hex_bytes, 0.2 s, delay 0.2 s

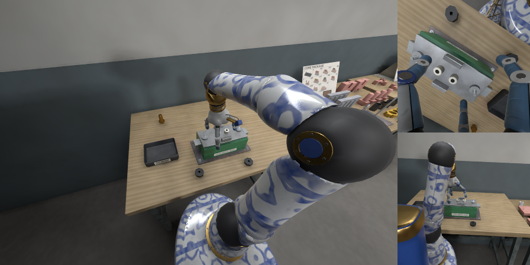R 97 438 421, 17 98 5, -94 18 -30, 132, tips 0 -74 147, 64 37 147, -64 37 147. Base. Head -18 46. Camera 604, 0 72 70, 100 0 0

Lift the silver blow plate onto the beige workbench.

7537018418707FD7FF0978007F38028008008008008008007FB802801800800
